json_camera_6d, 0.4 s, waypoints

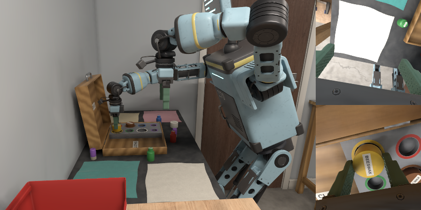R -232 112 1253, -1 96 29, -7 -29 96, 49. L 23 -15 806, 0 96 28, -7 -28 96, 110. Base. Camera 1332, 0 -96 -28
{"right": {"position": [-0.232, 0.112, 1.253], "rotation": [-0.997, 0.015, -0.071, -0.073, -0.285, 0.956], "gripper": 0.049}, "left": {"position": [0.023, -0.015, 0.806], "rotation": [-0.997, 0.017, -0.072, -0.074, -0.280, 0.957], "gripper": 0.110}, "base": [0.000, 0.000, 0.000]}

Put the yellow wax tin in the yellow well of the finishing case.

{"right": {"position": [-0.232, 0.120, 1.255], "rotation": [-0.997, 0.014, -0.071, -0.072, -0.285, 0.956], "gripper": 0.045}, "left": {"position": [0.023, -0.015, 0.806], "rotation": [-0.997, 0.017, -0.072, -0.074, -0.280, 0.957], "gripper": 0.110}, "base": [0.000, 0.000, 0.000]}
